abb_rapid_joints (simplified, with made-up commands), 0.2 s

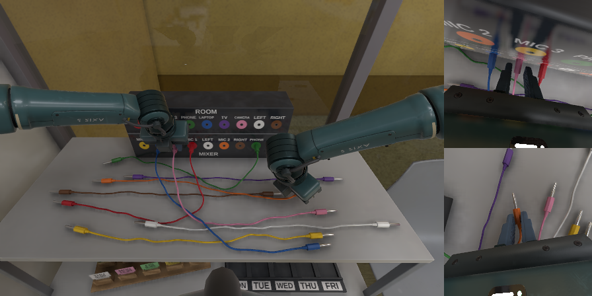R joints 103 27 -126 109 -108 81 -37, 457 -199 834, 26 -42 -87, -85 -53 0, 13. L joints 97 31 -112 91 -111 59 -111, 589 142 871, 46 0 -89, 0 -100 0, 22. Torso joints 347. Base. Head 0 41. Camera 114 0 1282, 75 0 -66, 0 -100 0
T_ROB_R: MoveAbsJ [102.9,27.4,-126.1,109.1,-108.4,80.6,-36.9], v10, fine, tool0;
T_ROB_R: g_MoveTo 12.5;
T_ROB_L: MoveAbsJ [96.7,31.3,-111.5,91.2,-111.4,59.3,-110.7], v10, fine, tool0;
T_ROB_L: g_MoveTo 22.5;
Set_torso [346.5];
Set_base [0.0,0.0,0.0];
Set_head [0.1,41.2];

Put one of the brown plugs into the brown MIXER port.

T_ROB_R: MoveAbsJ [105.0,26.4,-124.6,109.9,-107.3,81.0,-40.3], v150, fine, tool0;
T_ROB_R: g_MoveTo 0.0;
T_ROB_L: MoveAbsJ [100.3,33.7,-112.5,96.5,-111.0,62.7,-104.7], v150, fine, tool0;
Set_base [0.2,0.0,0.0];
